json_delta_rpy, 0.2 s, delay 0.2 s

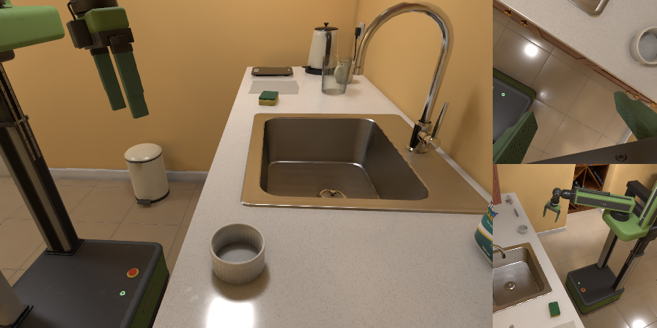R 535 -282 392, 12 -7 -99, 70 -70 14, 99. Camera 782 -747 555, -8 86 -51, 100 8 -2

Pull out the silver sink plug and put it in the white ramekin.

{"arm": {"position": {"x": 14.6, "y": 13.8, "z": 0.4}, "rotation": {"roll": -1.4, "pitch": -0.4, "yaw": 8.5}, "grip": 0.86}}
